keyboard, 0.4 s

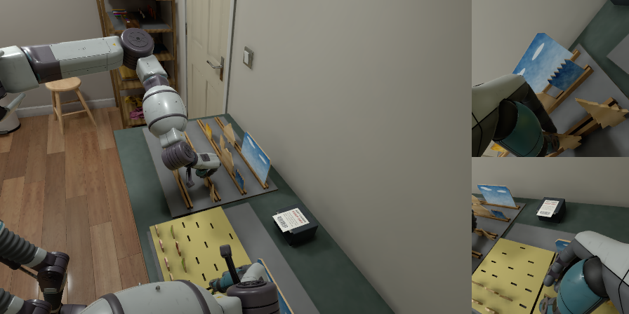R 30 652 344, -56 76 33, 77 34 53, 19, tips 21 38 153, 30 78 154, 6 78 154. L -48 801 884, -8 91 40, -85 15 -51, 0, tips 21 -47 153, 25 -67 155, 9 -54 87. Base. Camera 881, 6 62 78, 100 -9 0

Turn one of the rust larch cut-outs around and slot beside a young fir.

R> x1 L> a1 r53 s19 k2 e6 j3 middle 0 0 -5
